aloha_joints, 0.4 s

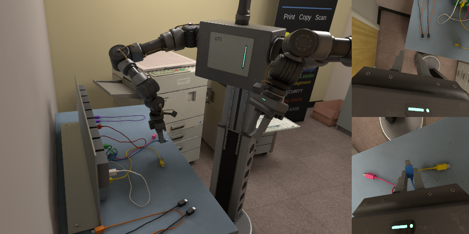R joints 73 33 -111 115 -63 -15 23, 351 -195 82, -16 12 -98, 58 82 0, 17. L joints 115 55 -105 116 -72 5 123, 529 322 390, 30 -17 -94, -50 -87 0, 32. Torso joints 919. Base. Camera 1292 590 789, -72 -54 -43, -62 78 6
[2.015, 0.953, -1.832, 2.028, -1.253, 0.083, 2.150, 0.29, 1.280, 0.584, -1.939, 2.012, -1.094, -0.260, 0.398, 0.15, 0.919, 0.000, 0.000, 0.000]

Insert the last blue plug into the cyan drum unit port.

[2.016, 0.954, -1.832, 2.028, -1.253, 0.083, 2.149, 0.29, 1.394, 0.743, -1.871, 2.168, -1.157, -0.249, 0.910, 0.00, 0.919, 0.000, 0.000, 0.000]
